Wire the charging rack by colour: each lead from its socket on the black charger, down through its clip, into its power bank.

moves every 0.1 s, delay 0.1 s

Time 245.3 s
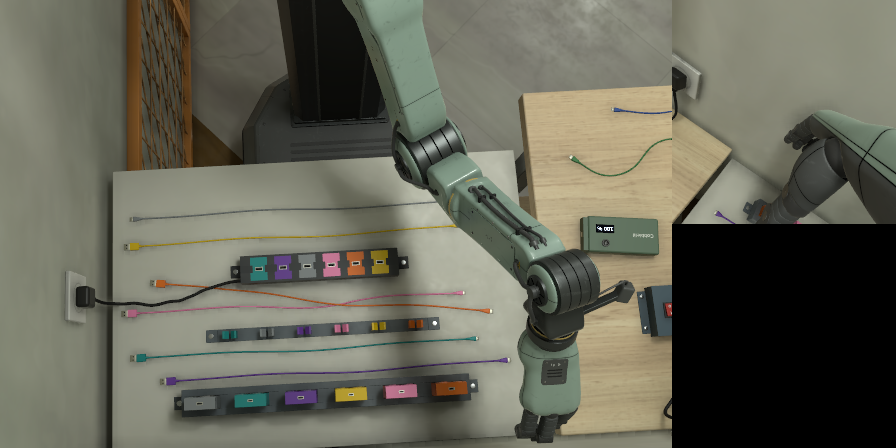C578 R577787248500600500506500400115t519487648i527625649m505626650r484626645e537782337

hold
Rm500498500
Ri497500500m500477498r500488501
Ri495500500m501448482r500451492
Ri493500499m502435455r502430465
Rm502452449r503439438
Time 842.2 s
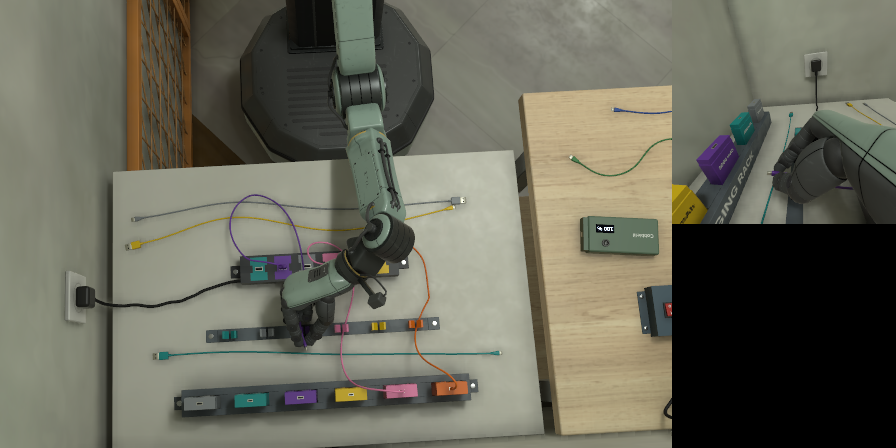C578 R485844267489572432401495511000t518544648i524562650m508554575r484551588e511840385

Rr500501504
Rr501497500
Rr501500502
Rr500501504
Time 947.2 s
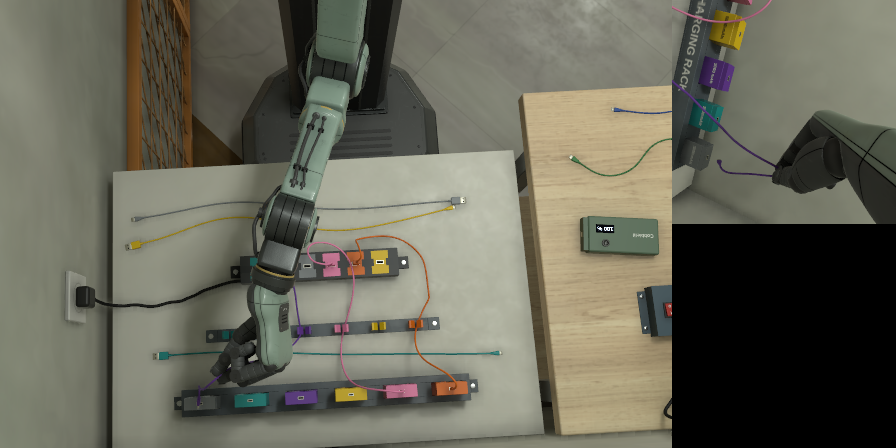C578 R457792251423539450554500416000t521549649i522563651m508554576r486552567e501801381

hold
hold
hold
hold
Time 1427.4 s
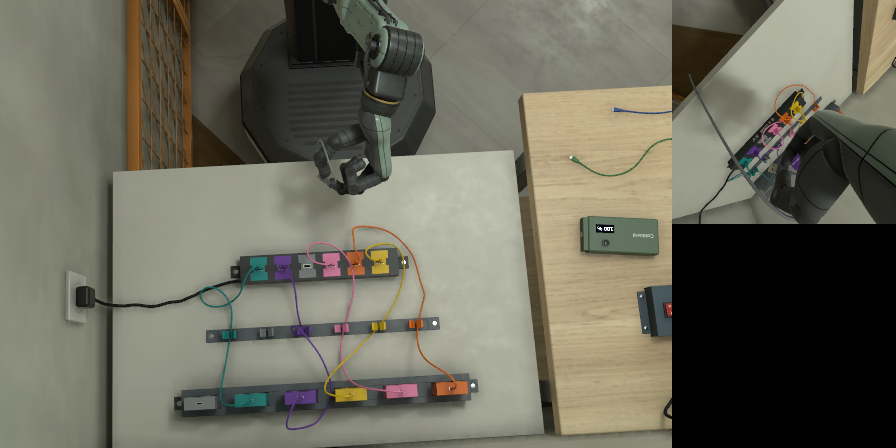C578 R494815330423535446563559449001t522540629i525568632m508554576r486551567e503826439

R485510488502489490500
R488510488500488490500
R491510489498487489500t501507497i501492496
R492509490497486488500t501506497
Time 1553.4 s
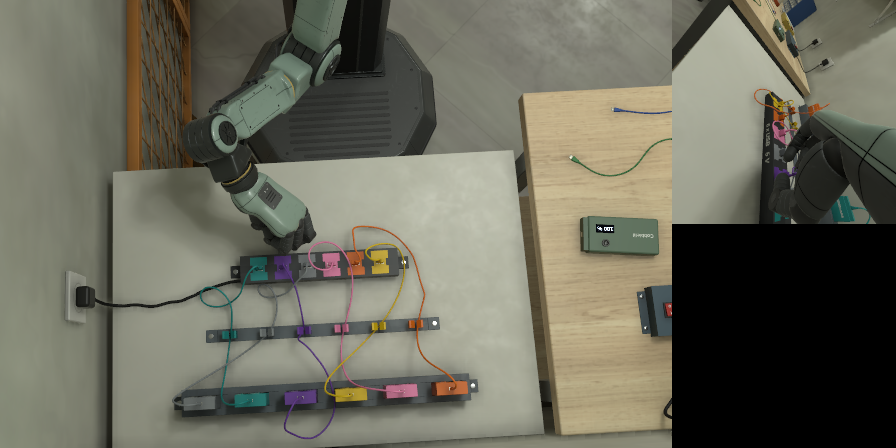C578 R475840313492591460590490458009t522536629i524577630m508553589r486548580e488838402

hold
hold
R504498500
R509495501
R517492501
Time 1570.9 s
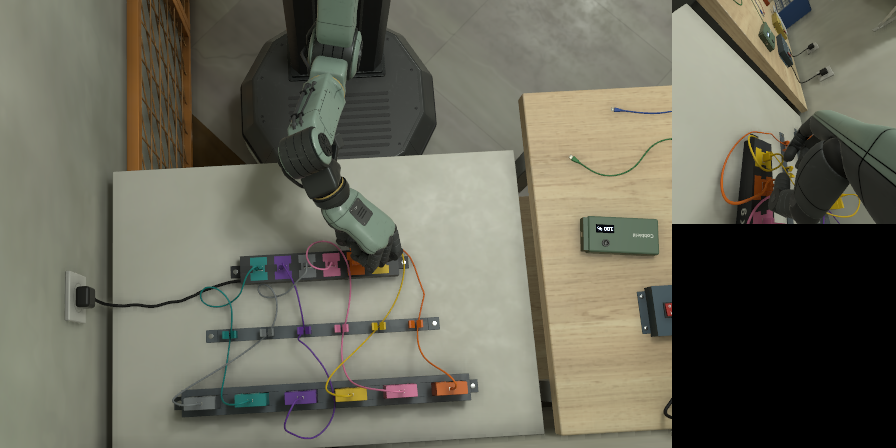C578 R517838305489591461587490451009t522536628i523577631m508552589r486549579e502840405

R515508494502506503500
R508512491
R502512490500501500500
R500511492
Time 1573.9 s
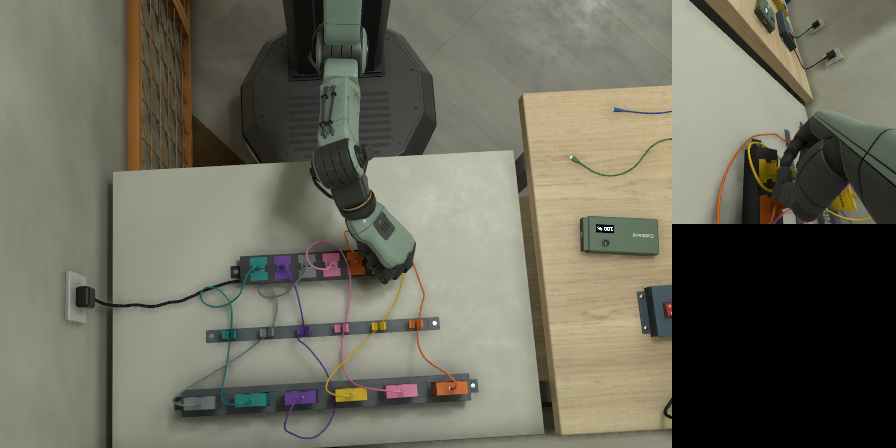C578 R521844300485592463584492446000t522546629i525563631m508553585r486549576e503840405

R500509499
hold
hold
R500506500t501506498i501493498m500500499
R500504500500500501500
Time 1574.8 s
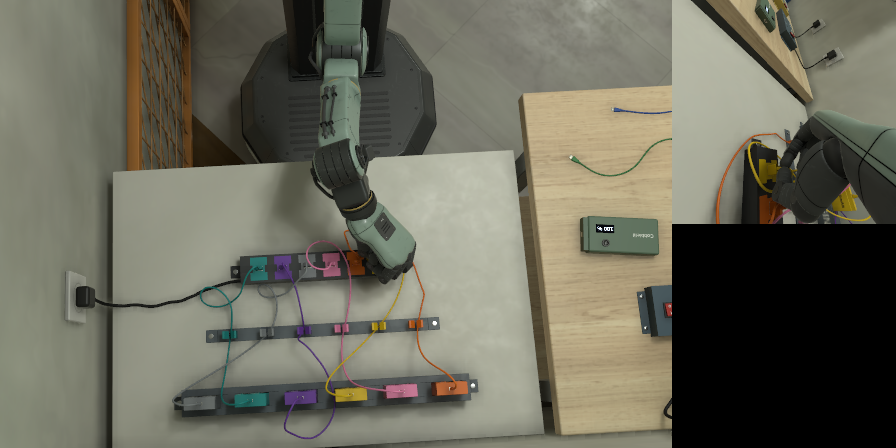C578 R521844300484592463584493446000t522545629i525562631m508553583r486550574e503840405

Rt500506498
Ri501494497r500499500
Rt500507497m500500499r500500499
Rt501508497i502493496
Rt501508496r500500499
Rt500504497i500498497m500500501r500500501
R500502500t500496499i499506499m499500504r500499504
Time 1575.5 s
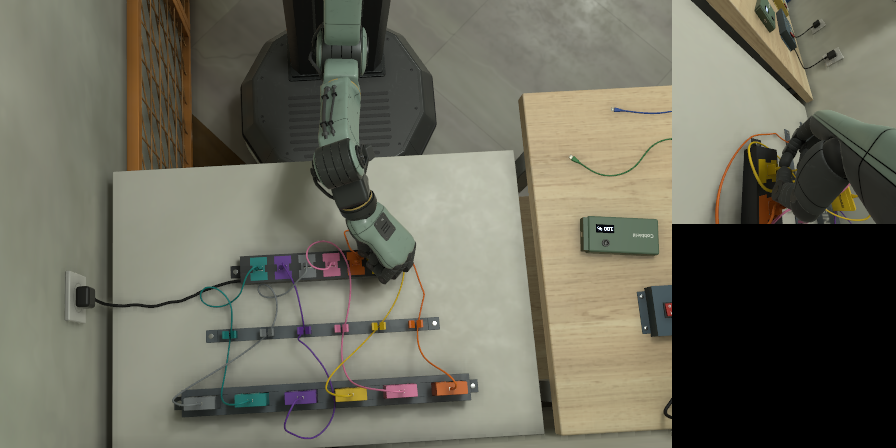C578 R521844300484592463584493446000t522545628i525563630m508552583r486549574e503840405

Rt499491500i498513500m499500507r500499506
Rt500490501i498514501m500500503
Ri498509501m500500503
Ri499503500
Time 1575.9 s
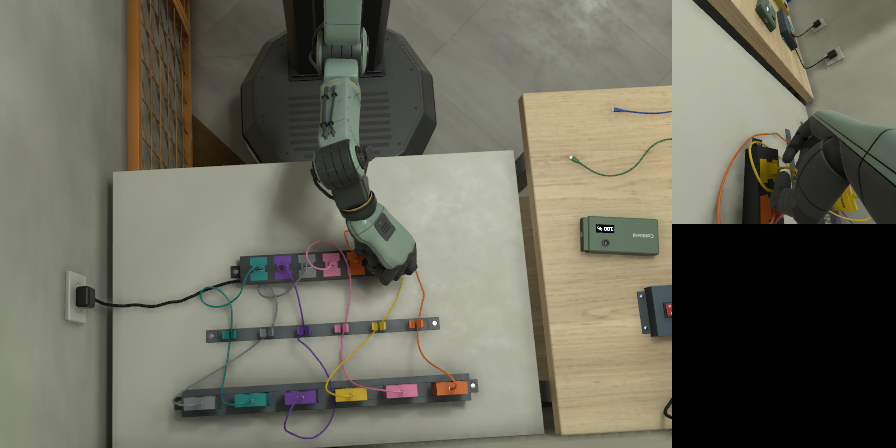C578 R521845300484592463584493446010t522536629i523577631m508552589r486548580e503840405

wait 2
R500499500
hold
R500498500t500501500
R500498501
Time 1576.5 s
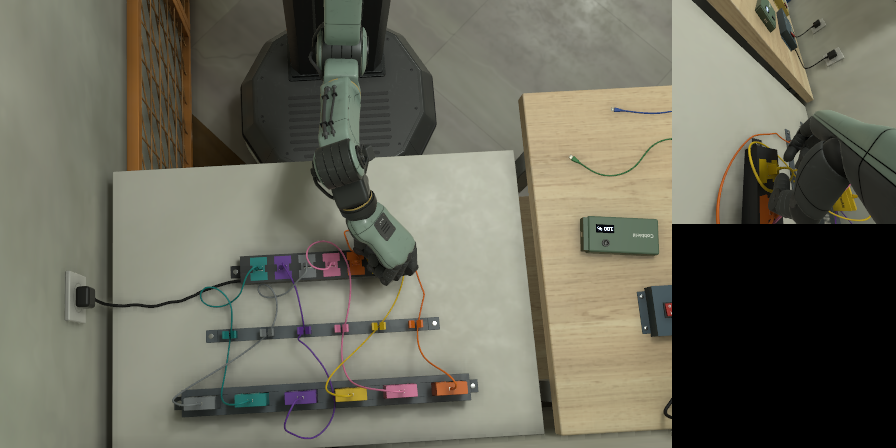C578 R521844300484592463584493446010t522536629i523577631m508552589r486548580e503840405

R500495504
R501492508
R502488514
R503484520
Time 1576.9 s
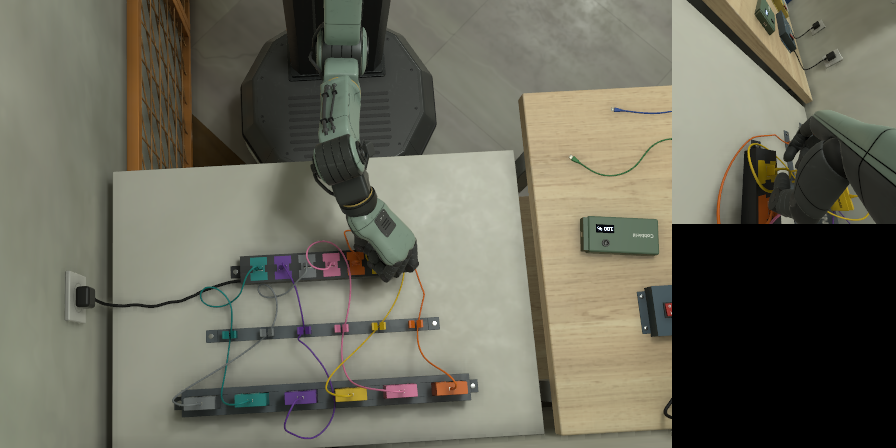C578 R521842303484592463584493446009t522536629i523577631m508552589r486548580e503840406

R503482524
R503483525
R503486520
R502491512
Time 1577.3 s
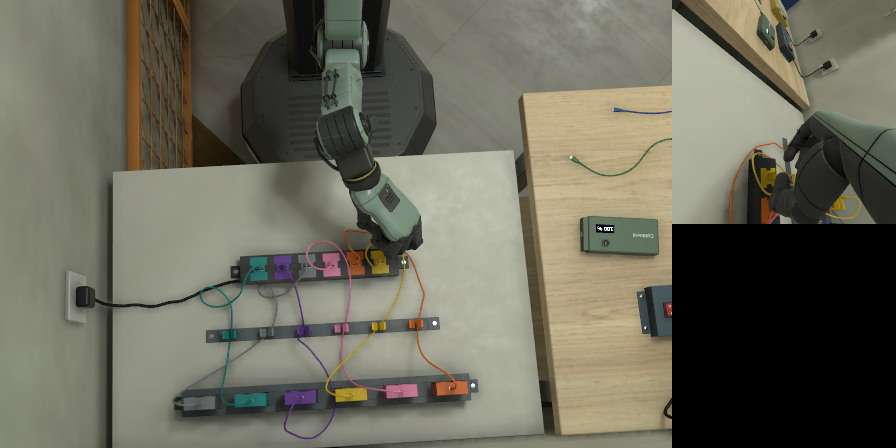C578 R522834313484591463584493446009t522536629i523577631m508552589r486548580e504841410

R501496505
hold
R500500500
hold
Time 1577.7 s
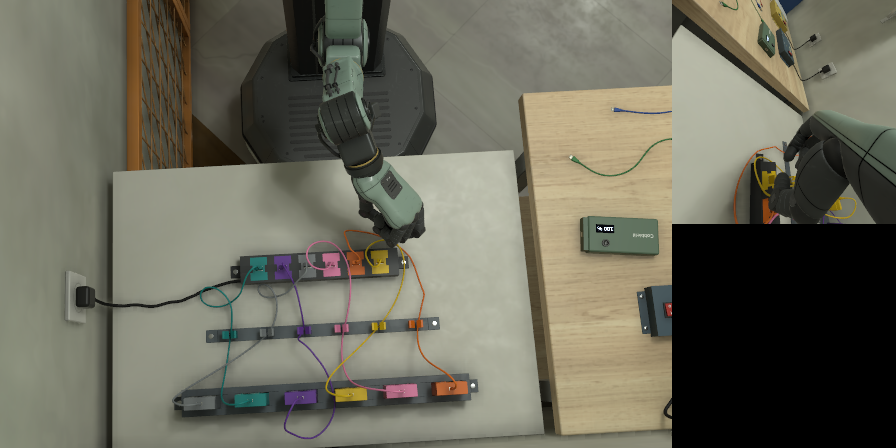C578 R523832315484592463584493446009t522536629i523577631m508552589r486548580e504841410

R499500500t500497500i500502500
R496499502t500494500i499505500
R491496505t500491500i499508499
R484493508t500492501
R477491511t500495500
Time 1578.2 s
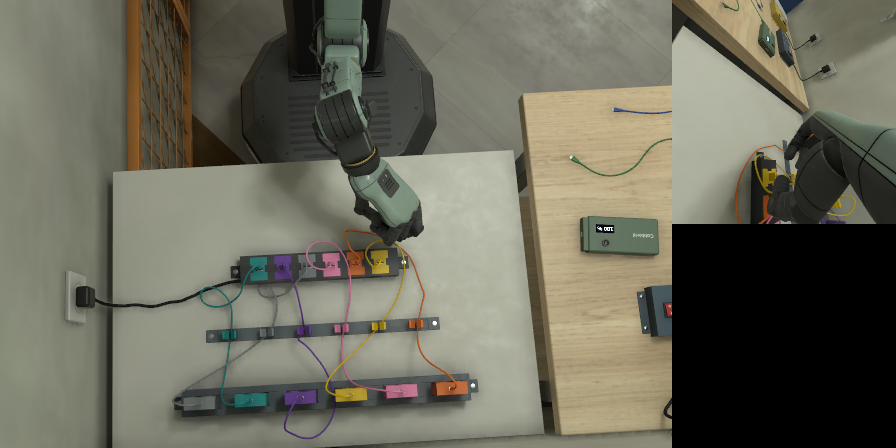C578 R519831317484592463584493446021t522528629i523584630m508552589r486548580e503841410

R475490513
R476491512t500500499
R481493509
R488495506
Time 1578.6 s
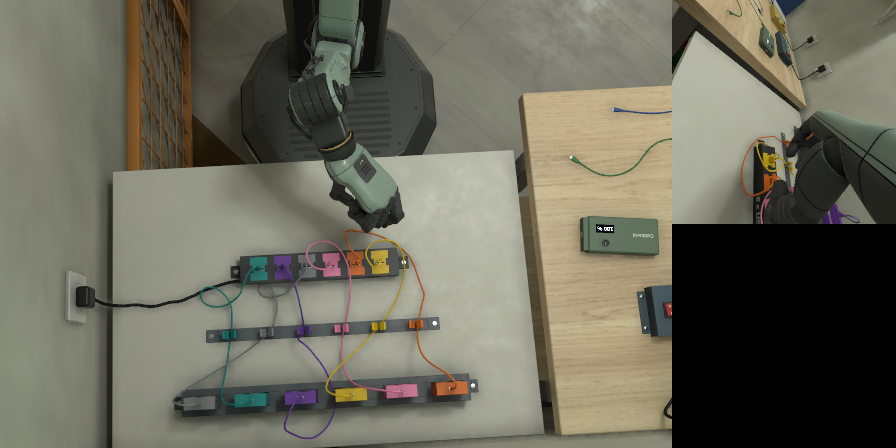C578 R509827322484592463584492446023t522527629i522585630m508552589r486548580e500841410

R495498503
hold
hold
R500499499
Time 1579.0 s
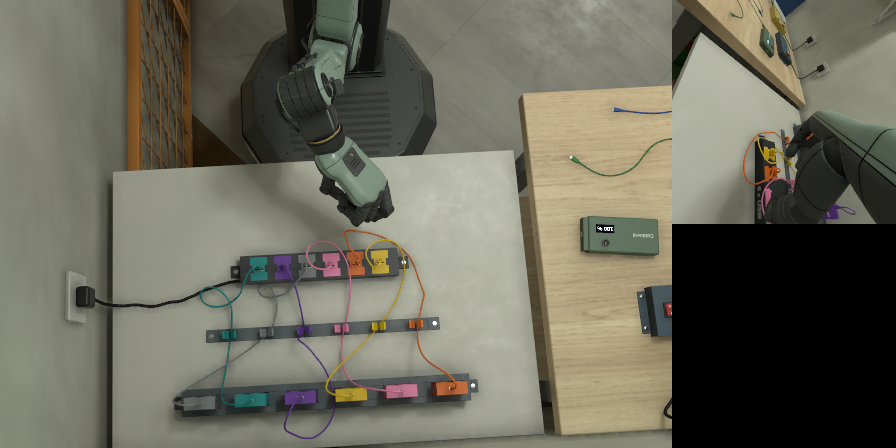C578 R507826323484592463584493446023t522527628i522585630m508552589r486548580e500841410

R500495499e500495499
R500489500e500488500
R500482500e500482499
R500476500e499479496
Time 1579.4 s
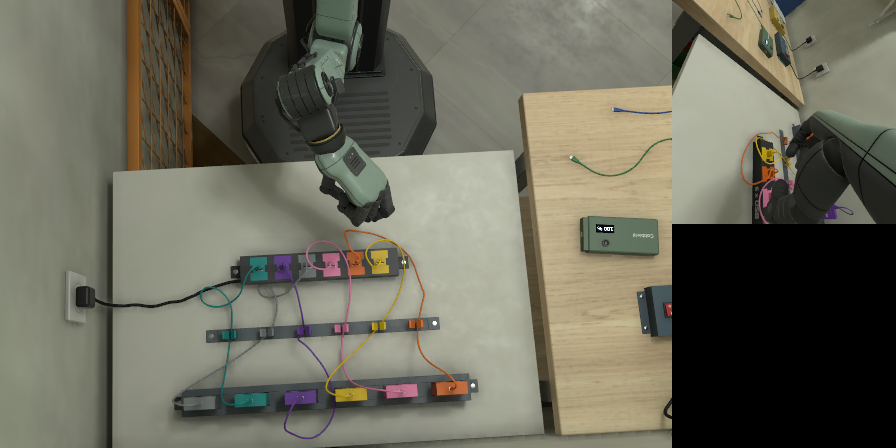C578 R507822323484592463584493446023t522527628i522585630m508552589r486548580e500836409

R500475500e499478495
R500479500e500480498
R500481501e500481501
R500481501e500480501
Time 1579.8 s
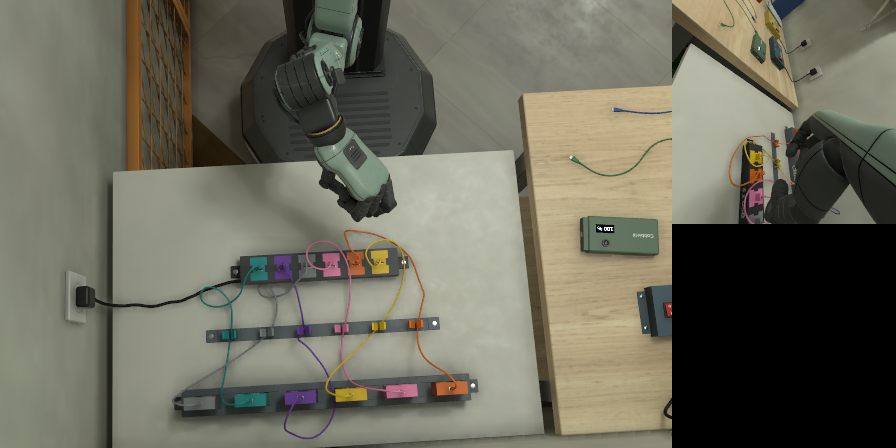C578 R507811323484592463584493446023t522527628i522585630m508552589r486548580e500827408

R500481500e500480501
R500481500e500480501
R500483500e500480502
R500487500e501482506
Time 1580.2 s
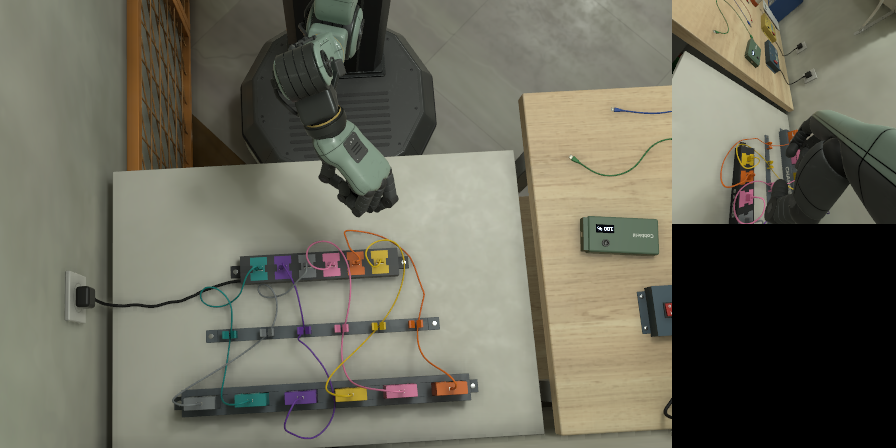C578 R507803323484592463584493446023t522527628i522585630m508552589r486548580e500818408

Re501490505
hold
hold
hold
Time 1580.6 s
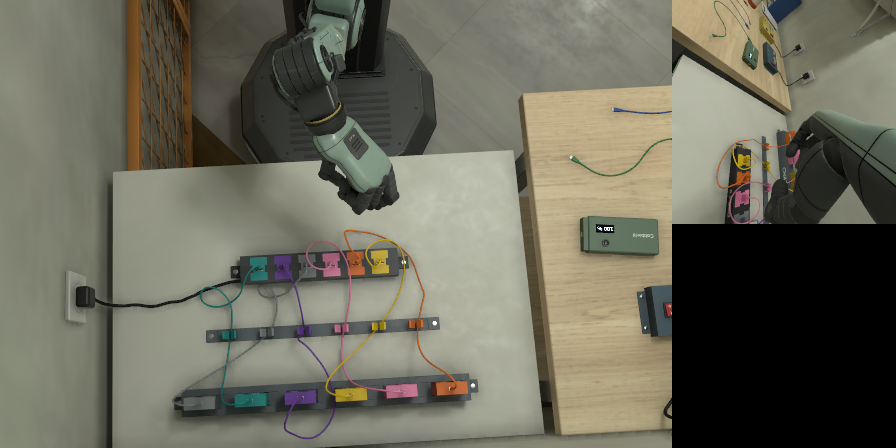C578 R507801323484592463584493446023t522527628i522585630m508552589r486548580e500816410

hold
hold
hold
hold
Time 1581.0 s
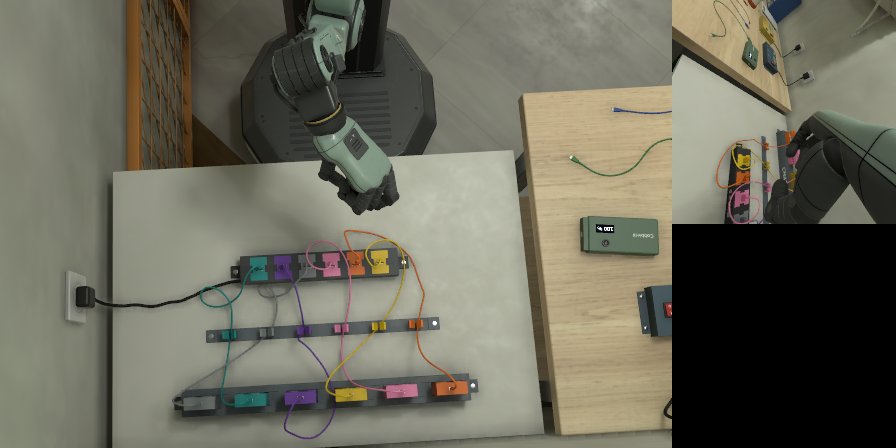C578 R507801323484592463584493446023t522527628i522585630m508552589r486548580e500816409

hold
hold
hold
hold
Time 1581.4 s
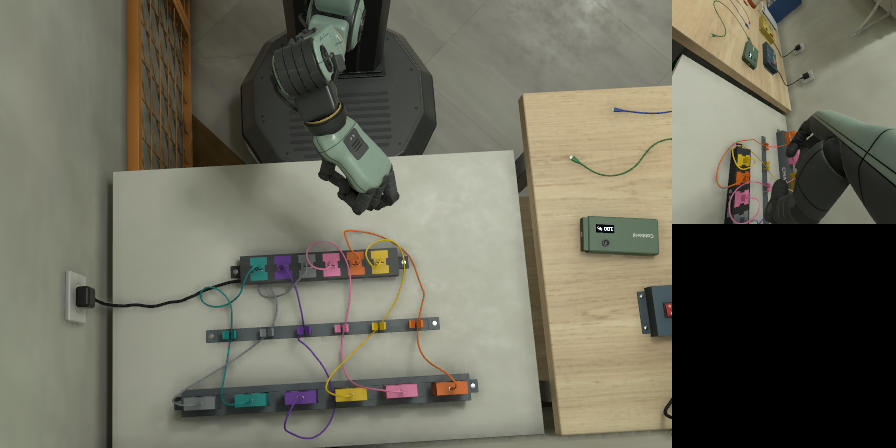C578 R507801323484592463584493446023t522527628i522585630m508552589r486548580e500816409

hold
hold
hold
hold
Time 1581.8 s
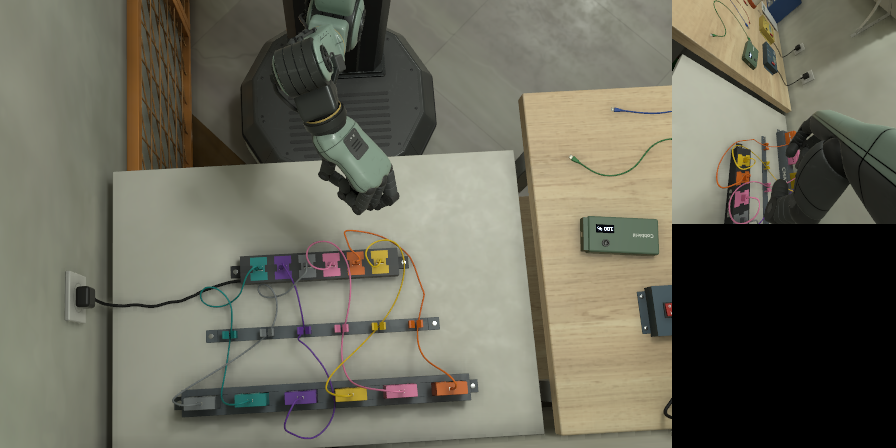C578 R507801323484592463584493446023t522527628i522585630m508552589r486548580e500816409

done
